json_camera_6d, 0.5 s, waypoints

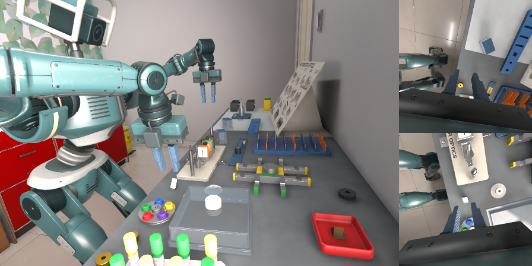R -72 76 533, 14 87 48, 96 1 -29, 26. L 39 -141 954, 8 95 29, 95 2 -31, 30. Base. Camera 290, -8 -95 -29
{"right": {"position": [-0.072, 0.076, 0.533], "rotation": [0.255, -0.495, 0.830, 0.957, 0.006, -0.290], "gripper": 0.026}, "left": {"position": [0.039, -0.141, 0.954], "rotation": [0.302, -0.299, 0.905, 0.950, 0.018, -0.311], "gripper": 0.030}, "base": [0.000, 0.000, 0.000]}

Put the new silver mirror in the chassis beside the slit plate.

{"right": {"position": [-0.065, 0.118, 0.555], "rotation": [0.255, -0.495, 0.831, 0.957, 0.006, -0.290], "gripper": 0.026}, "left": {"position": [0.039, -0.141, 0.954], "rotation": [0.302, -0.299, 0.905, 0.950, 0.018, -0.311], "gripper": 0.030}, "base": [0.000, 0.000, 0.000]}
